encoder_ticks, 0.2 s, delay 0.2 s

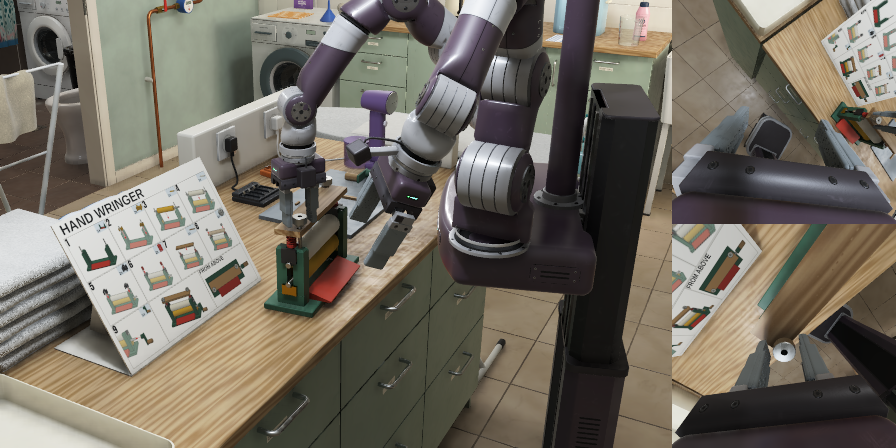R joints -26 35 2 106 -1 37 -102, 426 -15 210, 0 -1 -100, -78 -62 1, 42. L joints 70 -19 17 131 35 51 112, 232 369 359, 44 -8 -89, 36 -90 26, 94. Torso joints 852. Base. Camera 80 1403 836, 17 -90 -40, -98 -19 0
1755,2450,2071,3253,2037,2470,886,42,2844,1833,2243,3542,2446,2627,3324,94,852,0,0,2048

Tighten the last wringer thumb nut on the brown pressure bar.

1757,2444,2083,3247,2039,2471,337,42,2844,1833,2243,3542,2446,2627,3324,94,852,0,0,2048
